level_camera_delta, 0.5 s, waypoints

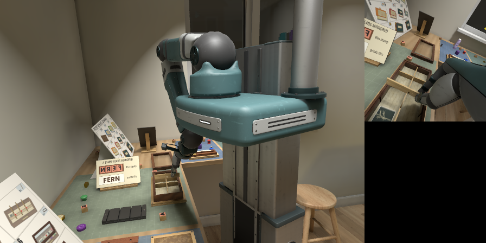R -60 409 868, -33 94 4, 1 -4 100, 0, tips 16 36 125, 17 50 125, 6 44 66. Base. Camera 503, -1 21 98, 100 5 0

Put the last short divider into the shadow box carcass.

R498509492499493496501t502505499i501496499m500500500 B500500500
